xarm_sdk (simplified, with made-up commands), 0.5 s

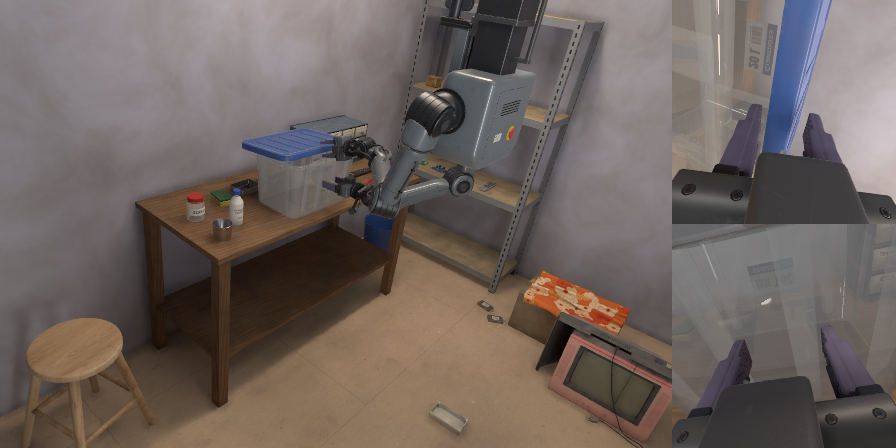R 549 10 895, 100 -1 -9, -1 -100 0, 70. L 604 10 1024, 95 -1 -32, 32 -1 95, 43. Base. Camera -600 1453 1675, 54 -70 -47, -75 -65 12
right.set_servo_cartesian([549.5, 9.7, 895.0, -177.6, -84.9, -2.8])
right.set_gripper_position(633)
left.set_servo_cartesian([604.4, 9.7, 1024.3, 108.9, -0.1, 89.3])
left.set_gripper_position(386)
base.move(0.0, 0.0, 0.0)

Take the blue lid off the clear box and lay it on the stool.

right.set_servo_cartesian([549.6, 9.7, 895.1, -177.4, -84.9, -3.0])
left.set_servo_cartesian([614.1, 9.3, 1021.3, 115.8, -0.3, 89.2])
left.set_gripper_position(394)
base.move(0.0, -0.1, 0.0)
